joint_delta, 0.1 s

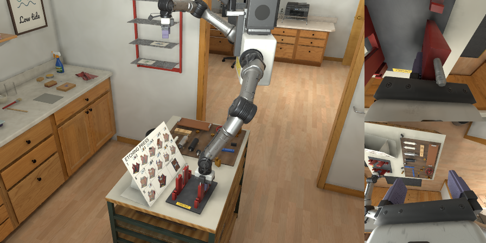R joints 122 21 -99 79 -62 98 -123, 544 -87 699, 0 0 -100, 0 -100 0, 94. L joints 50 75 -112 80 89 -28 -105, 285 596 76, 0 -1 -100, -92 38 0, 16. Torso joints 747. Base. Camera 345 1841 1195, 4 -86 -50, -100 -5 1

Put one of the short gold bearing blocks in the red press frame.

L500501499502498501502510 B500500500
